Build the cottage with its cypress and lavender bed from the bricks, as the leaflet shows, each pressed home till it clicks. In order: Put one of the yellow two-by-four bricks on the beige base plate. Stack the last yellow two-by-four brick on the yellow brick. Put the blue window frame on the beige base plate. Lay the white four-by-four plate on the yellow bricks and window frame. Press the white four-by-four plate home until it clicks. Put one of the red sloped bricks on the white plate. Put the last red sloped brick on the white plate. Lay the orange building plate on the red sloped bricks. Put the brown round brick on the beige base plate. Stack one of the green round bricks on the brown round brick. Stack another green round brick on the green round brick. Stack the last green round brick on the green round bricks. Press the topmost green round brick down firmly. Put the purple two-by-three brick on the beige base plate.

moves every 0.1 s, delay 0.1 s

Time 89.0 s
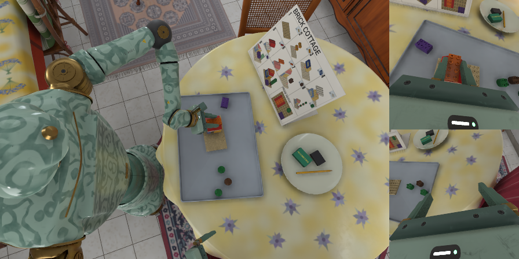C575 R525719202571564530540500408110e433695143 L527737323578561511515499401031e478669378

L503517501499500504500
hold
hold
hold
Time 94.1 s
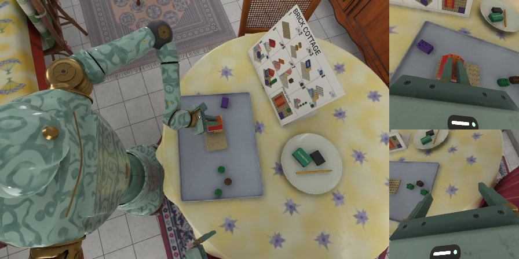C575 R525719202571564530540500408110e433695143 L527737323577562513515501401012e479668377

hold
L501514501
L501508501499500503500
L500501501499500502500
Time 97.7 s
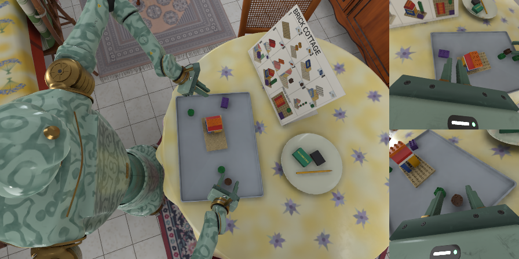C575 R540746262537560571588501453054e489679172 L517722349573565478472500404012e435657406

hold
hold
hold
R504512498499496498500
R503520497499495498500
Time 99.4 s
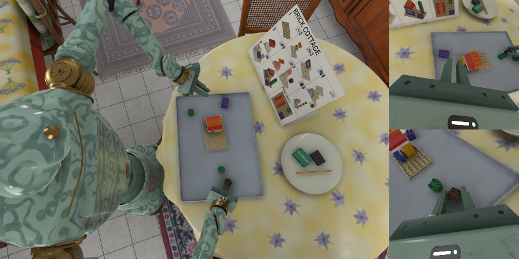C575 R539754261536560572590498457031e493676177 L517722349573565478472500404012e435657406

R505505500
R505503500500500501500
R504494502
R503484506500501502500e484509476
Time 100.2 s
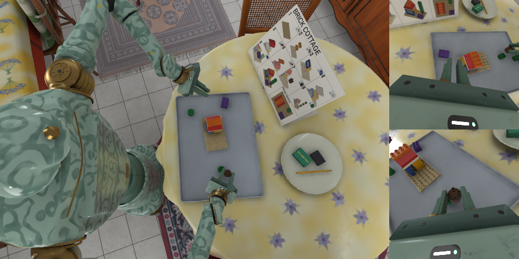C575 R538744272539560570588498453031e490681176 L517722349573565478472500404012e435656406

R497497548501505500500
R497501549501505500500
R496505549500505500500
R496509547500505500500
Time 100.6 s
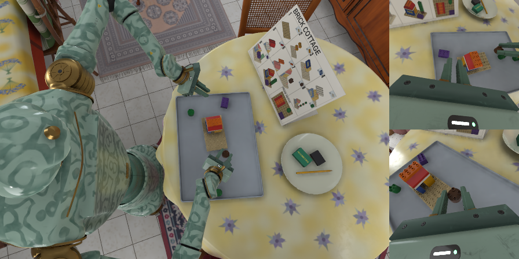C575 R537742292545560567584498445031e490693189 L517722349573565478472500404012e435657406

R497514536500505499500
R498518522
R500516511500501500500
R501511504
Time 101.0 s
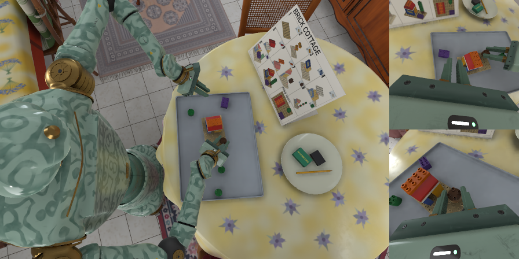C575 R535747305549559564580497440031e487700204 L517722349573565478472500404012e435657406

R501506502
hold
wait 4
R501504502
hold
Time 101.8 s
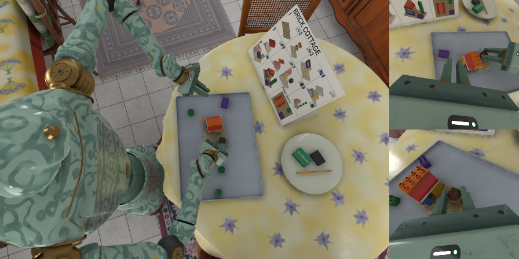C575 R535748305549559564580498440031e487701205 L517722349573565478472500404012e435657406

hold
hold
R504506501500501501500
R506509501500503501500
R505508502
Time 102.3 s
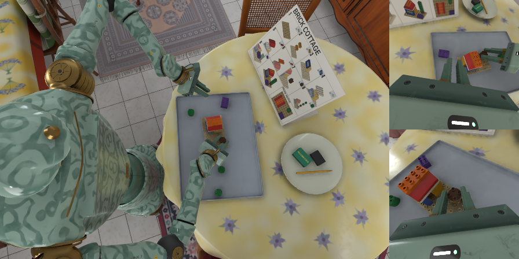C575 R535749306549560563580498440031e487702206 L517722349573565478472500404012e435657406

hold
hold
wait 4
R502504500
R503505500501499501500
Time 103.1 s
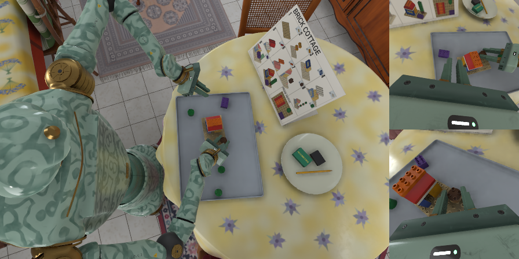C575 R536750306551560562578498438031e486702207 L517722349573565478472500404012e435657406

R503506500
R502507501
R502509502
R501510502499500501500
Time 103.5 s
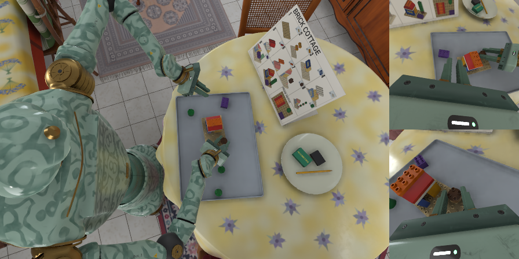C575 R537751306550559563579499438031e486702207 L517722349573565478472500404012e435657406

R501513502
R502515502498500502500 L502503501
hold
hold
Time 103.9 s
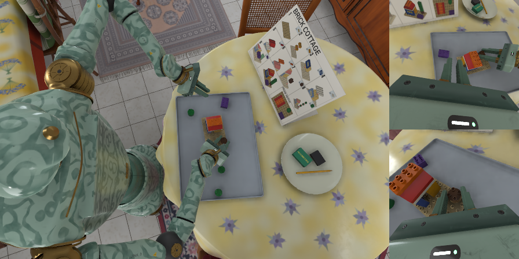C575 R537752306550559563579499438031e486703208 L517722348573565478471500404012e435657406

hold
hold
hold
R502508501499500501500
R502504501500500501500
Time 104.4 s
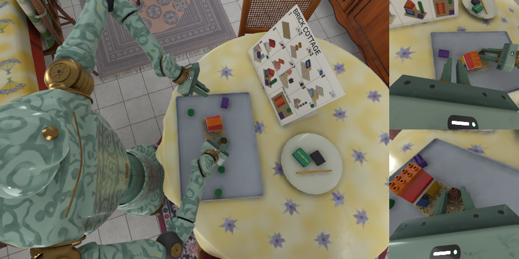C575 R537752306550559563579499438031e486702208 L517722348573565478472500404012e435657406

R502503501
R502503501500500501510
hold
hold
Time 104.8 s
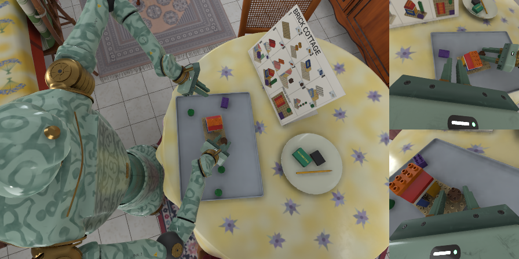C575 R537752306550559563579499438041e486702208 L517722349573565478472500404012e435657406

R502503501500499500500
hold
hold
hold
R501493501
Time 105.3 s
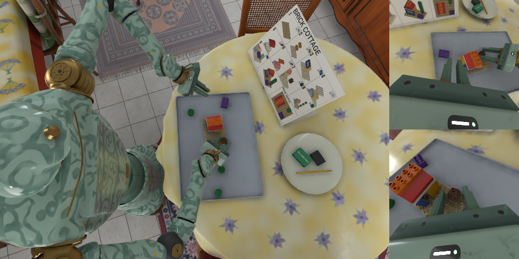C575 R537752306550559563579499439041e486702207 L517722349573565478472500404012e435657406

R501483498e500498485
R501479486500497501500e503493471
R500480473500494501512
R498489463500493501500
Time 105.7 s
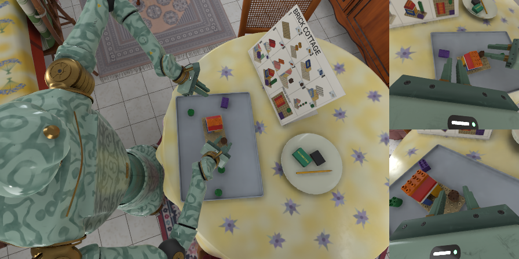C575 R536744302548559565581499441041e488700203 L517722349573565478472500404012e435656406

R498499459500493501500
R497507458500492501500
R497512459500492501500
R498513467500494501500
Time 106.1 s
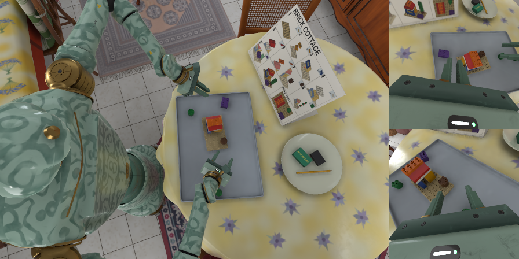C575 R534743282540560570587500450053e489689181 L517722349573565478471500404012e435657406

R499512477500495501500
R501511487
R502509494499498501500
R502506498
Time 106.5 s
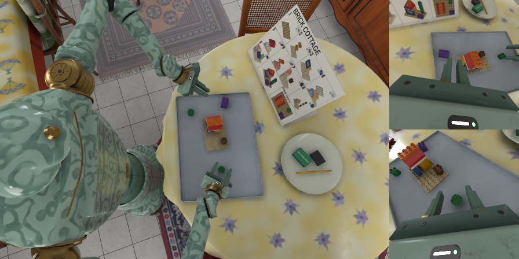C575 R533746275537560571589500454053e489686177 L517722349573565478472500404012e435657406

R502504500500499501500
hold
R502503500
hold
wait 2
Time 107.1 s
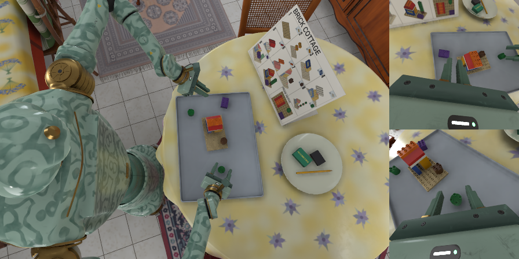C575 R533746275536560571589500455053e489685177 L517722349573565478472500404012e435657406

R501512500
R500520499
R499520499
R500516500
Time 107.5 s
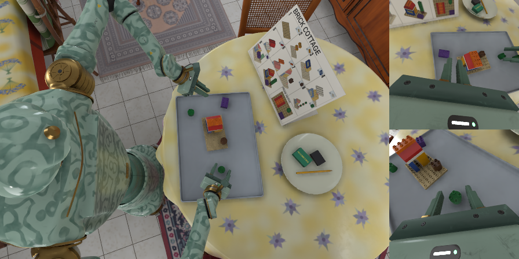C575 R533751274536560571589500455053e489687178 L517722349573565478472500404012e435657406

R501511501
R501508500500499501460
R501505499499499501460
R501503499500500501460
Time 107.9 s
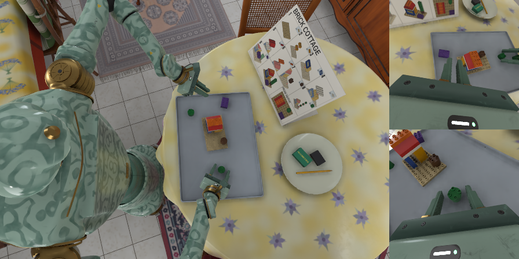C575 R533754274536560571589500455039e488689179 L517722349573565478472500404012e435657406

R501502500500500501469
R502503500
hold
hold
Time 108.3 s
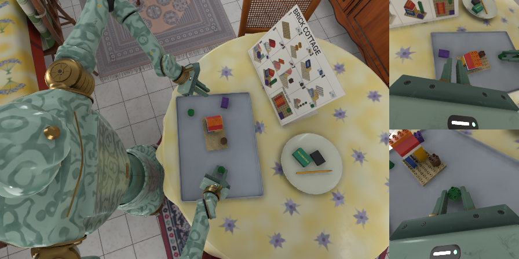C575 R532754274536561571589500455031e488688178 L517722349573565478472500404012e435657406

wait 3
R502492502500500500500
R502481505500502500500e490504485
R504476517500505501500e490511494
R506477530500507501500
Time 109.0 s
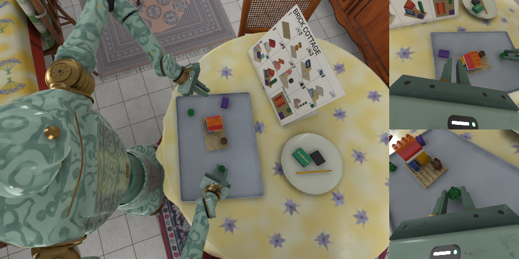C575 R532748275538561570588500453031e488689178 L517722349573565478472500404012e435656406

R507482540500509501500
R507489544500510500500
R507496546500510500500
R506501544500510500500
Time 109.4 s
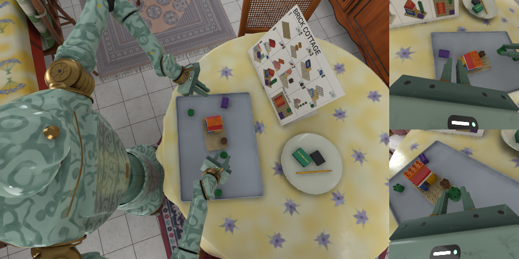C575 R535739293546561565581500442031e489696193 L517722349573565478472500404012e435656406

R504509534500508500500
R503516522500506500500
R503514511
R501510504500501500500
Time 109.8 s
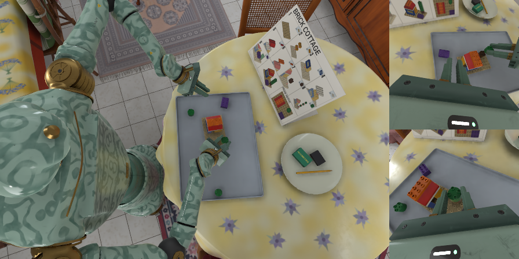C575 R536742305553561559574501433031e487701206 L517722349573565478472500404012e435656406

R501507501
hold
hold
hold
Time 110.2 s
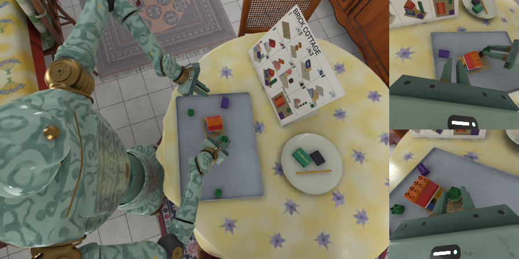C575 R536744305554560559574501432031e487701206 L517722349573565478472500404012e435656406

R502506501
R502509501
hold
hold
hold
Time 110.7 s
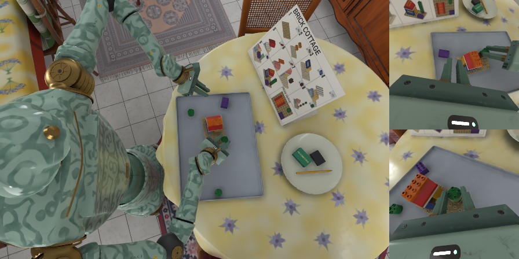C575 R537745305554560559574500433031e486702206 L517722349573565478472500404012e435656406

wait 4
R502504501
R502505501500500500500
R502506501
R502507502
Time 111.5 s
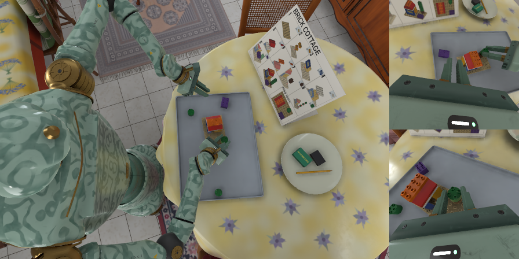C575 R537746305554560559574500432031e486702207 L517722349573565478472500404012e435656406

R502509502
R502510502
R502513501499500501500
R502514501
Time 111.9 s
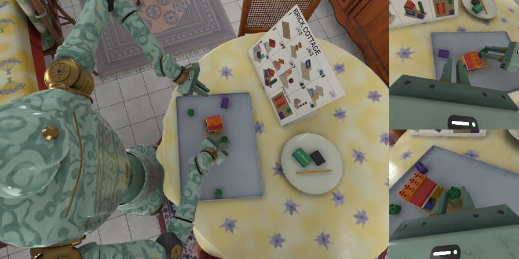C575 R537747306554560559574500432031e486703207 L517722349573565478472500404012e435656406

R502513501
R502513501498500502500
hold
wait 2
R502508501499500501500
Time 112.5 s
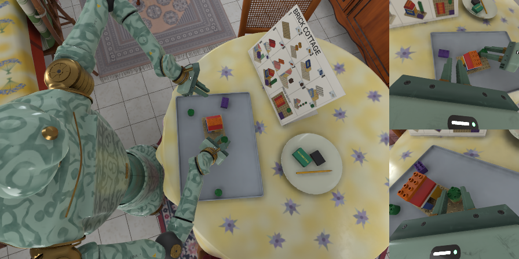C575 R537747306554559559574500432031e485703208 L517722348573565478472500404012e435656406

R502504501500500500500
hold
R502503501500500500510
hold
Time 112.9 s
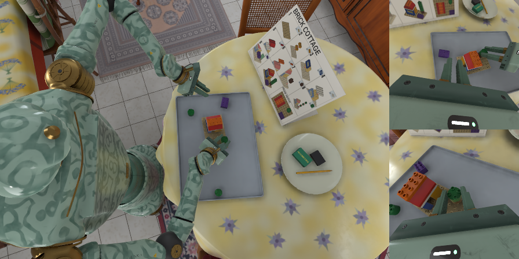C575 R537747306555559559574500432032e485703207 L517722349573565478472500404012e435657406

hold
hold
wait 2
R502492500e498503491 L494507496500499501540
R502479497 L486513491500498501540
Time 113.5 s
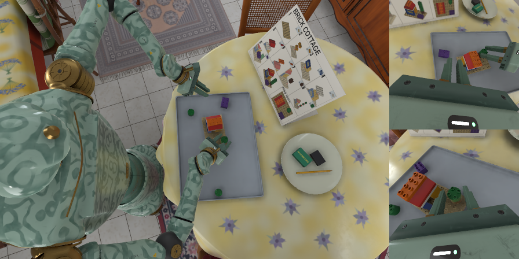C575 R537747306555559559573500432041e485703207 L517722349573565479472500404012e435656406

R501470485500503501500 L480523487500497501537
R500467471500505501500 L476533484500496501500
R498473460499506501500 L476538484500496501500
R498479455499506501500 L478539486500497501500
